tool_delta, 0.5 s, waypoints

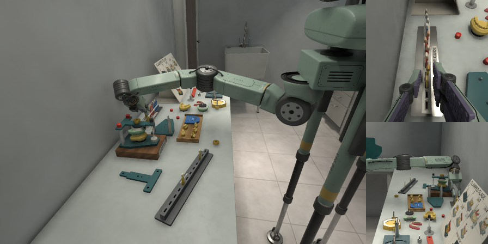R -231 422 925, 14 71 69, 98 0 -21, 20. Base. Camera 503, -3 48 88, 100 5 0

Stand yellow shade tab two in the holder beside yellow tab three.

R515500482501500499500 B500500500
